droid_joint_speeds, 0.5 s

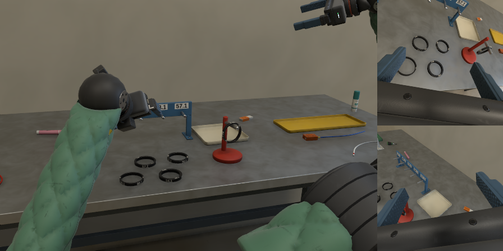R joints 72 41 -24 130 -118 85 13, 660 -158 437, 80 52 -30, 60 -71 37, 110. L joints 18 60 14 134 -98 73 27, 618 374 207, 69 -53 -49, -42 -85 31, 105. Torso joints 512. Camera -185 637 494, 84 -43 -34, -45 -89 2

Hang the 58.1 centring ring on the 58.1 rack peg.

[0.00, 0.00, 0.00, 0.00, 0.00, 0.00, 0.00, 0.00, 0.70, -0.23, -0.77, 0.15, -0.50, 0.50, 0.59, 0.07, 0.000]
